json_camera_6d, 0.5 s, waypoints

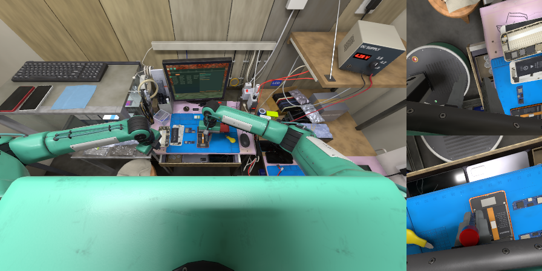R 30 20 792, -4 68 73, -100 -7 2, 6. L -238 76 682, 0 50 87, 41 -79 45, 26. Base. Head 0 60. Camera 765, 0 -50 -87
{"right": {"position": [0.030, 0.020, 0.792], "rotation": [-0.063, 0.730, -0.681, -0.997, -0.071, 0.016], "gripper": 0.006}, "left": {"position": [-0.238, 0.076, 0.682], "rotation": [-0.910, -0.361, 0.202, 0.414, -0.790, 0.452], "gripper": 0.026}, "base": [0.000, 0.000, 0.000], "head": [-0.001, 1.049]}

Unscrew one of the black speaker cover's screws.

{"right": {"position": [0.035, 0.023, 0.791], "rotation": [-0.876, 0.225, -0.426, -0.413, -0.805, 0.426], "gripper": 0.000}, "left": {"position": [-0.238, 0.076, 0.682], "rotation": [-0.910, -0.361, 0.203, 0.414, -0.790, 0.452], "gripper": 0.026}, "base": [0.000, 0.000, 0.000], "head": [-0.001, 1.049]}
